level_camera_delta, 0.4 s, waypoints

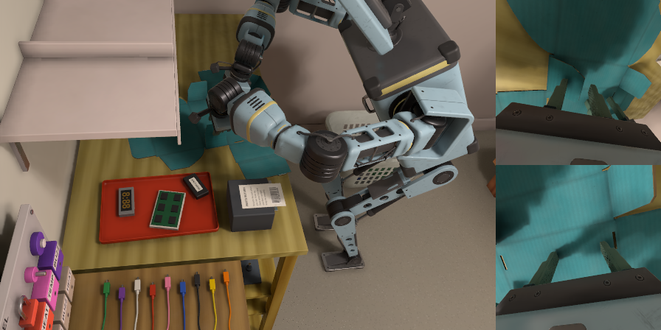R 10 920 1081, -26 96 -9, -35 0 94, 80. L -26 882 944, -14 91 40, -31 -42 85, 40. Base. Camera 936, 7 74 66, 100 -9 0

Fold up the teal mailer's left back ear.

R501513498501500499501 L495518512500500501499
